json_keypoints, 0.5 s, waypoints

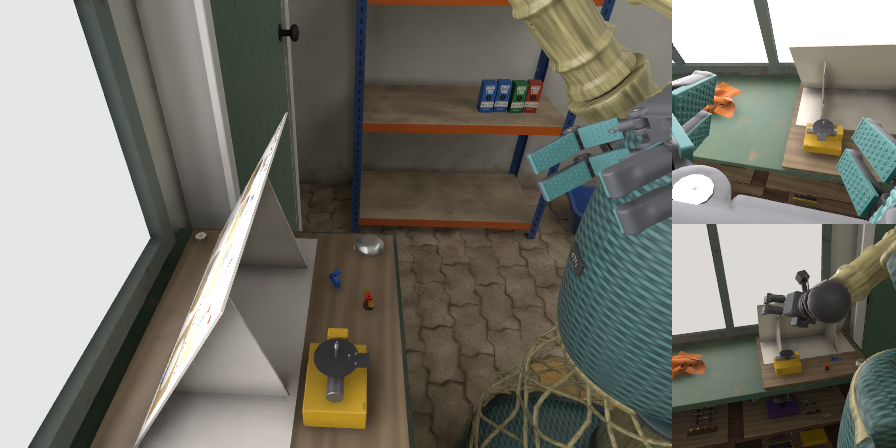R 350 268 371, 83 37 -43, 19 -90 -39, 110. Camera 482 617 580, 15 -78 -61, -98 -19 0
{"arm": {"points": [250.4, 223.9, 422.0, 336.9, 326.1, 396.2, 362.1, 209.6, 345.0]}}

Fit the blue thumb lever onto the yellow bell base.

{"arm": {"points": [344.6, 174.7, 351.6, 442.1, 197.9, 277.8, 419.5, 138.5, 259.0]}}
